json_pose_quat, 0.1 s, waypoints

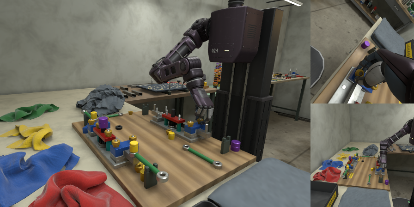R 338 100 88, -1 -20 -98, 1 98 -20, 15, tips 12 25 104, 20 52 105, 5 52 105, -9 35 47, -18 35 43. Base. Camera 879 545 319, -58 -78 -25, -81 59 3
{"arm": {"position": [0.338, 0.100, 0.088], "rotation": [0.003, -0.005, -0.995, 0.103], "gripper": 0.015, "thumb": [0.012, 0.025, 0.104], "index": [0.020, 0.052, 0.105], "middle": [0.005, 0.052, 0.105], "ring": [-0.009, 0.035, 0.047], "little": [-0.018, 0.035, 0.043]}, "base": [0.000, 0.000, 0.000]}

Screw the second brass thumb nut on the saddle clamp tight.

{"arm": {"position": [0.337, 0.101, 0.088], "rotation": [-0.005, 0.030, -0.994, 0.103], "gripper": 0.000, "thumb": [0.014, 0.032, 0.102], "index": [0.019, 0.049, 0.104], "middle": [0.005, 0.050, 0.104], "ring": [-0.009, 0.036, 0.046]}}
